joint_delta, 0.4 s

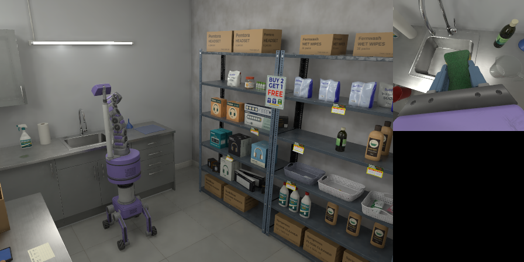R joints 46 1 -15 22 -106 -25 -71, 574 -88 1266, 67 26 -69, 36 -93 0, 46. Torso joints 30. Base. Camera -2584 1013 2003, 76 -58 -30, -60 -80 0

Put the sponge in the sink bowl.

R496502502504502502481499 B500500500
